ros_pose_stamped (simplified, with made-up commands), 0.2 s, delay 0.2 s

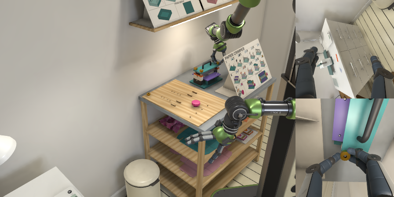R 35 -750 134, 3 -4 -100, 75 -66 5, 15, tips 0 -17 144, 12 14 145, -12 16 146. L 416 190 199, 76 -7 -64, -64 6 -76, 126, tips 0 75 145, 12 -74 147, -12 -74 147. Base. Camera 676 1037 996, -6 -85 -52, -99 10 -6
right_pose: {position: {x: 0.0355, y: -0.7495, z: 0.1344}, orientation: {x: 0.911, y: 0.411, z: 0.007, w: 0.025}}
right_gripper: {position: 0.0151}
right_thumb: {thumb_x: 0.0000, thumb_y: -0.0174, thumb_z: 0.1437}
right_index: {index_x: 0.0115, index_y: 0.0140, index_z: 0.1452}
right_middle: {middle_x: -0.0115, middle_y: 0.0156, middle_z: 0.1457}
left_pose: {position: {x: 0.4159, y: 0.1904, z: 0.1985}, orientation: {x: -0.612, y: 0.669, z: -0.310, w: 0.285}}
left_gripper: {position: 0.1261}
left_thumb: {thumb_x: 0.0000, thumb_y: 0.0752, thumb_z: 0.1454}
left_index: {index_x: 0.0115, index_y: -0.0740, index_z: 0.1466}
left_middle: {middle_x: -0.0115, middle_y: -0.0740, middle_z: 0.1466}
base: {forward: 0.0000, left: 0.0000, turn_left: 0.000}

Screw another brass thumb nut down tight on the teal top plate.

right_pose: {position: {x: 0.0361, y: -0.7476, z: 0.1350}, orientation: {x: 0.999, y: 0.031, z: -0.001, w: 0.023}}
right_gripper: {position: 0.0006}
right_thumb: {thumb_x: 0.0000, thumb_y: -0.0059, thumb_z: 0.1390}
right_index: {index_x: 0.0115, index_y: 0.0052, index_z: 0.1422}
right_middle: {middle_x: -0.0115, middle_y: 0.0053, middle_z: 0.1419}
left_pose: {position: {x: 0.4161, y: 0.1907, z: 0.1985}, orientation: {x: -0.612, y: 0.669, z: -0.310, w: 0.285}}
left_index: {index_x: 0.0115, index_y: -0.0741, index_z: 0.1465}
left_middle: {middle_x: -0.0115, middle_y: -0.0741, middle_z: 0.1465}
base: {forward: 0.0001, left: 0.0001, turn_left: 0.000}
